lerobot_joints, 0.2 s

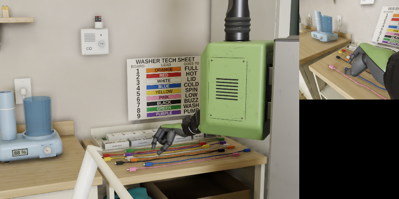R joints -29 49 135 -45 84, 422 -263 77, 46 33 -83, 84 -46 28, 12, tips 15 28 124, 15 65 125, 6 43 75, -10 40 66. Torso joints 722. Base. Camera -249 1024 542, 47 -86 -19, -88 -47 -1
{"j1.pos": -28.8, "j2.pos": 49.2, "j3.pos": 134.5, "j4.pos": -45.3, "j5.pos": 83.5, "grip.pos": 12, "thumb_x.pos": 15.3, "thumb_y.pos": 27.5, "thumb_z.pos": 124.3, "index_x.pos": 15.1, "index_y.pos": 64.8, "index_z.pos": 125.0, "middle_x.pos": 6.1, "middle_y.pos": 43.4, "middle_z.pos": 74.6, "ring_x.pos": -10.1, "ring_y.pos": 40.4, "ring_z.pos": 66.2, "t1.pos": 722.5, "forward.pos": 0.0, "left.pos": 0.0, "turn_left.pos": 0.0}

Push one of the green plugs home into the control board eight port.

{"j1.pos": -27.9, "j2.pos": 51.7, "j3.pos": 134.4, "j4.pos": -51.3, "j5.pos": 81.9, "grip.pos": 12, "thumb_x.pos": 15.4, "thumb_y.pos": 27.4, "thumb_z.pos": 124.3, "index_x.pos": 14.9, "index_y.pos": 65.4, "index_z.pos": 125.0, "middle_x.pos": 6.0, "middle_y.pos": 43.3, "middle_z.pos": 74.5, "ring_x.pos": -10.1, "ring_y.pos": 40.4, "ring_z.pos": 66.5, "t1.pos": 722.5, "forward.pos": 0.0, "left.pos": 0.0, "turn_left.pos": 0.0}
